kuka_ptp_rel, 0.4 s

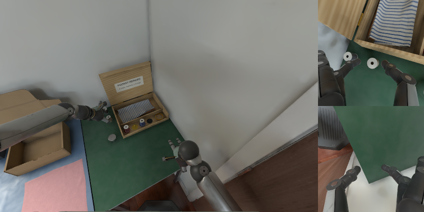R joints -12 12 -29 120 4 -93 13, 382 -105 69, 20 3 -98, 95 25 20, 50, tips 0 -35 145, 23 103 129, 0 33 146, -23 102 129. L joints 56 52 -84 72 -28 -6 137, 674 351 66, 53 -22 -82, -71 -65 -28, 49, tips 0 34 144, 23 -102 129, 0 -33 146, -23 -97 134. Torso joints 848. Base. Head 0 49. Camera 132 2 791, 65 0 -76, 0 -100 0

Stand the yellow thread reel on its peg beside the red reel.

R: GRIP(49.6)
L: PTP_REL {A1 -1.20, A2 -1.45, A3 -0.06, A4 -2.70, A5 1.35, A6 0.96, A7 -1.08}
L: GRIP(29.2)
L: SET_thumb({thumb_x 0.0, thumb_y -12.0, thumb_z 0.4})
L: SET_middle({middle_x 0.0, middle_y 12.1, middle_z 0.6})
